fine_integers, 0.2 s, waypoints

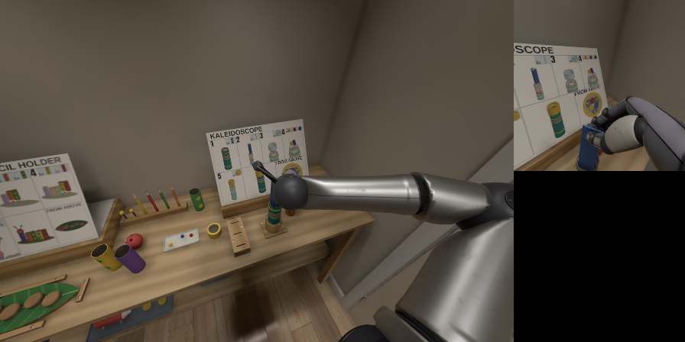R 486 -214 264, 58 22 -78, 41 -91 5, 0, tips 12 32 104, 19 43 105, 5 44 105, -9 36 47. Base. Head -19 39. Camera 131 -29 639, 73 -25 -63, -32 -95 0
48560,-21402,26382,-28072,-6307,-10000,0,1213,3248,10395,1946,4285,10533,453,4386,10494,-881,3586,4656,0,0,0,-3274,6873

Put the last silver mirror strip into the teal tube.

48487,-21473,23227,-28046,-6178,-10025,13,1272,4188,10083,1838,3852,10347,468,3888,10262,-881,3589,4648,8,-2,3,-3272,6872
